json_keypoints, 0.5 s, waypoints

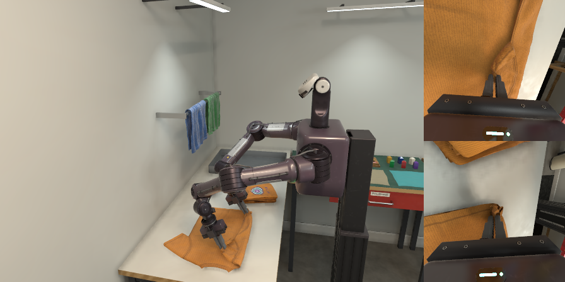R 393 -161 827, -49 0 -87, -87 -1 49, 4. L 445 164 828, -42 -1 -91, -91 0 42, 5. Base. Camera 151 1306 1713, 26 -92 -31, -96 -26 -4
{"right": {"points": [452.7, -160.9, 931.2, 403.7, -161.1, 821.1, 383.1, -161.2, 832.8]}, "left": {"points": [494.5, 164.5, 937.5, 433.2, 163.9, 833.6, 456.0, 163.9, 823.2]}, "base": [0.0, 0.0, 0.000]}

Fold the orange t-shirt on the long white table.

{"right": {"points": [463.4, -163.7, 930.6, 413.0, -163.9, 821.2, 395.0, -164.1, 831.5]}, "left": {"points": [503.9, 163.8, 937.8, 449.0, 163.7, 830.6, 467.5, 163.7, 823.0]}, "base": [0.1, 0.0, 0.000]}
